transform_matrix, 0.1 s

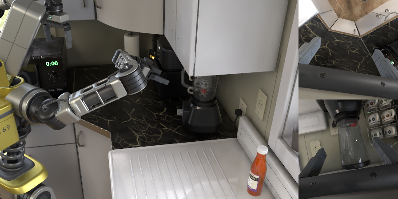R 561 -328 286, 67 -54 -51, 62 78 -1, 99. L 279 -12 462, 0 0 -100, 0 100 0, 110. Camera -581 -1090 948, 70 51 -49, 59 -81 0
right matrix: -0.405 0.625 0.667 0.561 0.315 0.781 -0.540 -0.328 -0.858 -0.009 -0.513 0.286; gripper: 0.099
left matrix: -1.000 0.000 0.000 0.279 0.000 1.000 0.000 -0.012 0.000 0.000 -1.000 0.462; gripper: 0.110

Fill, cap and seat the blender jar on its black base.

done
